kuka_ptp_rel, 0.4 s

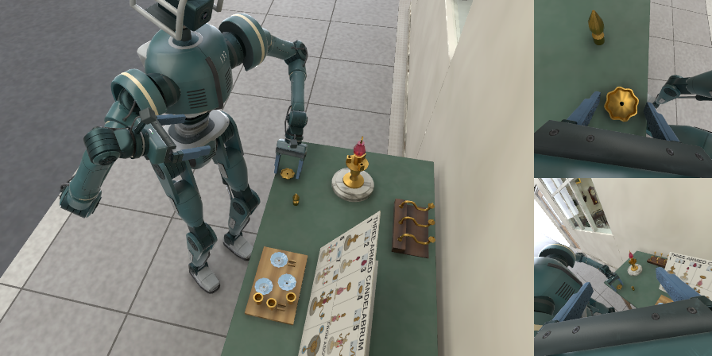R joints 54 62 -1 105 -48 90 -21, 369 -258 566, 17 91 -37, 98 -21 -6, 110. L joints -4 58 -41 121 -129 43 -24, 296 172 18, 23 -51 -83, -91 -41 0, 76. Torso joints 484. Base. Camera 1006 -660 1254, -46 47 -76, 73 69 -2

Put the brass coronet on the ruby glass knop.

L: PTP_REL {A1 -0.02, A2 0.01, A3 -0.03, A4 -0.01, A5 0.01, A6 -0.05, A7 -0.08}
L: GRIP(44.5)
